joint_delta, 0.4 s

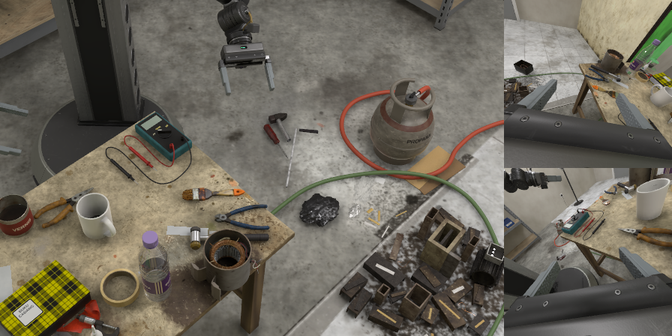R joints 45 34 -108 70 -5 39 -136, 397 -113 117, -9 91 -41, 98 2 -18, 110. L joints -44 46 -23 107 46 -7 -133, 289 486 193, 89 21 -40, 26 -96 8, 110. Torso joints 805. Camera 1530 436 1398, -63 4 -78, 1 100 4

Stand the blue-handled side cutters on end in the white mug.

R504507503514495492500500 L494505503512503494497500 T458
